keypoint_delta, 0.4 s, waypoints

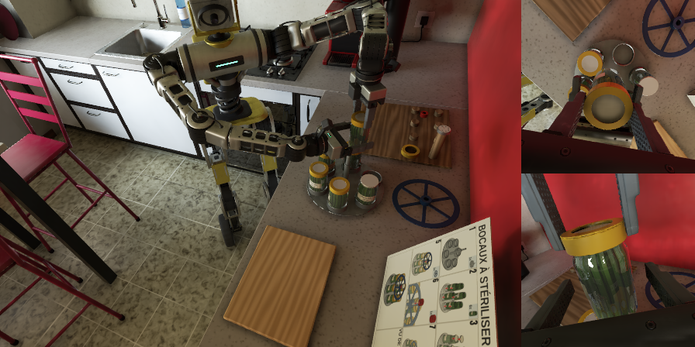R 237 636 732, 95 11 31, 31 0 -95, 95. L 235 570 731, 0 100 0, 24 0 -97, 58. Base. Camera 1725, -7 73 68, 99 10 0

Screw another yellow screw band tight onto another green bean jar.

R500500500512500462487500538 L499498500497501513504501488 B500500500
